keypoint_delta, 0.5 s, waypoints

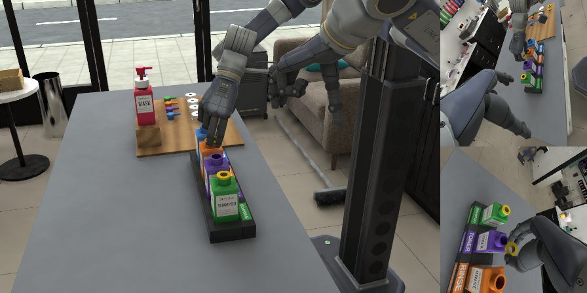R -23 451 900, -24 97 7, -24 1 -97, 23, tips 15 26 124, 24 63 125, 6 65 125, -10 43 56, -22 42 51. L 136 276 653, 0 100 0, 70 0 -72, 96, tips 15 12 123, 23 -106 124, 6 -106 125, -10 -40 66, -21 -39 60. Base. Camera 627, -2 46 89, 100 3 0

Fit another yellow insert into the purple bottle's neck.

R500507477496500485503499514t499511497i499496499m501493497r500500500l500500500 L500500500t500500500i499500500m500500500r500500500l501500500 B500500500
